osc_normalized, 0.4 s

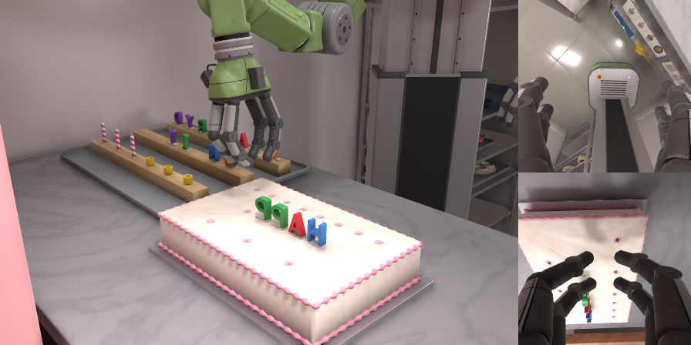R 518 -429 137, 12 14 -98, -70 72 2, 23, tips 18 -20 147, 18 20 147, -18 19 147, -18 -19 147. L 377 86 160, 0 0 -100, 0 -100 0, 126, tips 18 74 147, 18 -74 147, -18 -74 147, -18 74 147. Base. Camera 1308 -376 414, -93 -5 -36, -4 100 -1

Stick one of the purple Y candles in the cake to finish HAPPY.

[-0.546, -0.187, -0.001, -0.014, -0.009, -0.003, 0.63, 0.000, 0.000, 0.000, 0.000, 0.000, 0.000, 0.000, 0.000, 0.000, 0.000, 0.000, 0.000, 0.002, -0.001, -0.001, 0.000, 0.000, 0.000, -1.00, 0.000, 0.000, 0.000, 0.000, 0.000, 0.000, 0.000, 0.000, 0.000, 0.000, 0.000, 0.000, 0.000, 0.000, 0.000]
